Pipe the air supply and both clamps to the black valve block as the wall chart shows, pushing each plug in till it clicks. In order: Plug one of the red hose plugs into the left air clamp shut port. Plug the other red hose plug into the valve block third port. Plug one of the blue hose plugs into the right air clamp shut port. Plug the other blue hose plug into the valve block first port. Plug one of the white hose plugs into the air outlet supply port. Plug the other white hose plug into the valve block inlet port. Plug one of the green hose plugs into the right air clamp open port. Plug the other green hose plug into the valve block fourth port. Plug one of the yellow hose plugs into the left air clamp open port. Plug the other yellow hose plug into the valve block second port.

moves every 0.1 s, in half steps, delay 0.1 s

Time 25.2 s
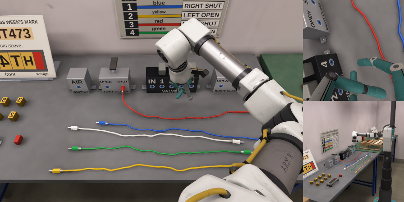C551 R535661391530592524427538444043t500553654i514507700m486508700e570595305

R638502487500530500500
R637508486500530500500
R636514488500532500500
R635524486501534498500
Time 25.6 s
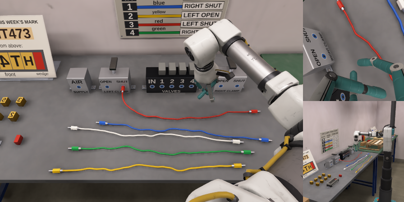C551 R560662388534592517418538458043t500553654i514507700m486508700e578591298

R634530487501536498500
R630536486501540498500
R623540487500544500500
R601536487500542500500
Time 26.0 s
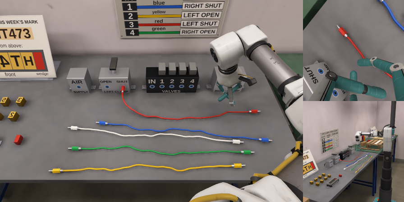C551 R579667386537592511412538473043t500553654i514507700m486508700e581590294

R575528491501536498500
R550516492501526498500
R532506493501518498500
R518500495
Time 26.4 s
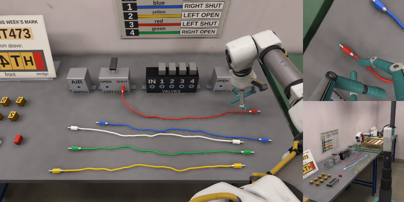C551 R595673384538592502408538493043t500553654i514507700m486508700e580591294

hold
hold
hold
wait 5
R503516493500502500500
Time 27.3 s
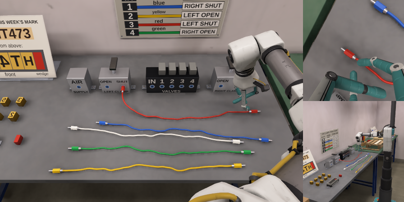C551 R596673384539592501408539496043t500553654i514507700m486508700e580591295

R511534492500504500500
R518550491
R522550495
R522540495
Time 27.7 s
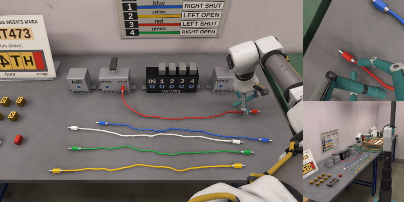C551 R598678383538592500408538498043t500553654i514507700m486508700e579592295

R521526497
R514514498
R510506498
R504502497
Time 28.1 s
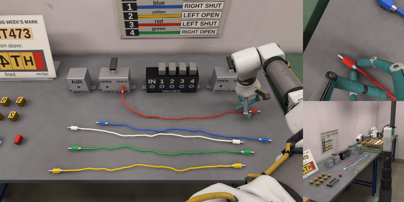C551 R602683383538592501408538498043t500553654i514507700m487508700e578594295

Ri500501499
Rm499501499
hold
R499500497m498502500
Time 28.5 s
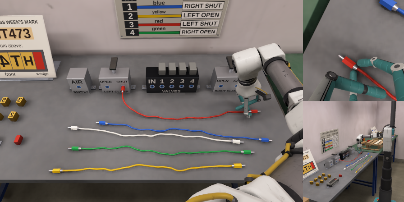C551 R602683383538592501408538498043t500553654i513508699m487507699e578594295

Ri500502502m498502502
Ri485492498m515492498
hold
hold
Ri489499497m510499497
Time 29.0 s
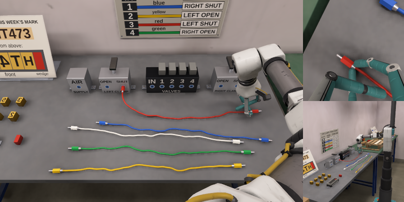C551 R602684383538592501408538498034t500553654i508502699m491502699e578594295

Ri489501497m510501497
hold
Ri490500497m511500497
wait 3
R496476498500498500500
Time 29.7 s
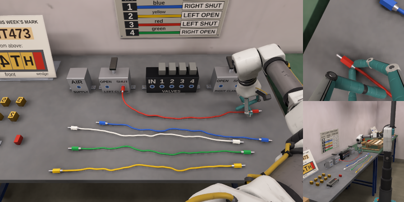C551 R602684383539592501408539498034t500553654i508502700m491502700e578594295

R493454497500492500500
R480430500500480500500
R463422498500466500500
R445428501500456500500
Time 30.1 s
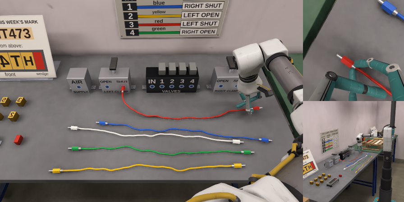C551 R601677383538592503408539492035t500553654i508503700m491503700e580592293

R429440500500452500500
R414456500500450500500
R402470498500450500500
R387482496500450500500
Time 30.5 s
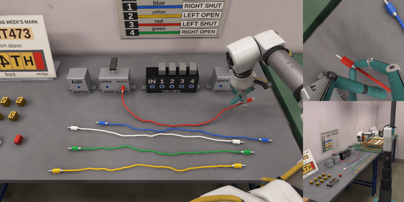C551 R589668385536592513414539468035t500553654i508503700m491503700e584587289

R378492496500450500500
R369496496499450502500
R365498497499450502500
R365496497499450502500
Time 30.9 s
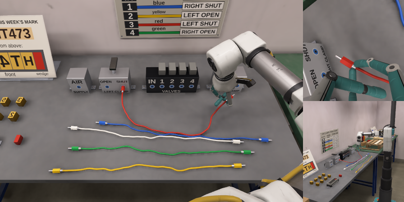C551 R570667385532592523426539446035t500553654i508503700m491503700e585587288

R368496500499450502500
R377496504499450502500
R384498508499450502500
R399502513502450501500
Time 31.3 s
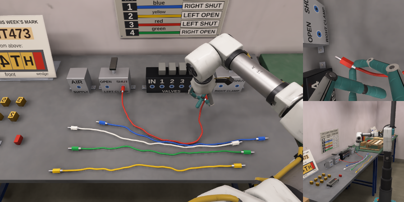C551 R549667386524592530443538427035t500553654i508503700m491503700e582590291

R412506518502450501500
R430514522502450501500
R443522527500450500500
R460526530500450500500
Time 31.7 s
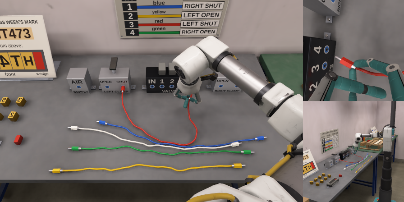C551 R536668390515592535463538416035t500553654i508503700m491503700e579593294

R472528531502450501500
R483522527502456501500
R491518520502462501500
R498510514502472501500
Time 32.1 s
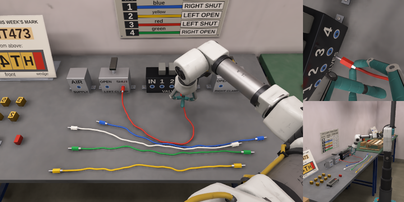C551 R530673395504592538489538408035t500553654i508503700m491503700e578595295

R498506510500480500500
hold
R497498501
hold
